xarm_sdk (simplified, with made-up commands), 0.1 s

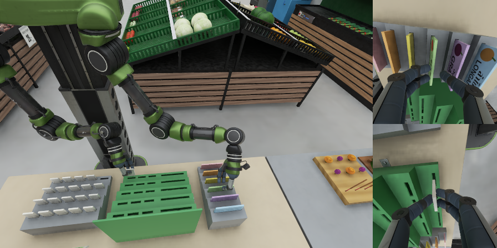R 303 244 919, 6 26 -96, -100 0 -6, 2, tips 0 -9 145, 12 9 146, -12 9 146. L 435 683 978, 17 -17 -97, 99 4 17, 18, tips 0 18 146, 12 -17 146, -12 -17 146. Base. Camera 763 442 1730, -68 11 -72, 10 99 5
right.set_servo_cartesian([303.5, 244.0, 918.9, -176.2, 14.7, -88.8])
right.set_gripper_position(11)
right.move_thumb(0.0, -9.4, 144.8)
right.move_index(11.5, 9.2, 146.5)
right.move_middle(-11.5, 9.4, 146.5)
left.set_servo_cartesian([434.7, 682.7, 978.0, 170.3, 10.1, 90.6])
left.set_gripper_position(121)
left.move_thumb(0.0, 18.2, 145.8)
left.move_index(11.5, -16.8, 146.4)
left.move_middle(-11.5, -16.8, 146.4)
base.move(0.0, 0.0, 0.0)

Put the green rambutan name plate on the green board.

right.set_servo_cartesian([305.5, 308.3, 920.1, -178.8, 14.9, -88.5])
right.set_gripper_position(2)
right.move_thumb(0.0, -2.1, 141.9)
right.move_index(11.5, 2.4, 143.5)
right.move_middle(-11.5, 2.8, 144.0)
left.set_servo_cartesian([434.7, 682.9, 977.6, 170.3, 10.1, 90.6])
left.set_gripper_position(124)
left.move_thumb(0.0, 18.5, 145.9)
left.move_index(11.5, -16.6, 146.6)
left.move_middle(-11.5, -16.6, 146.6)
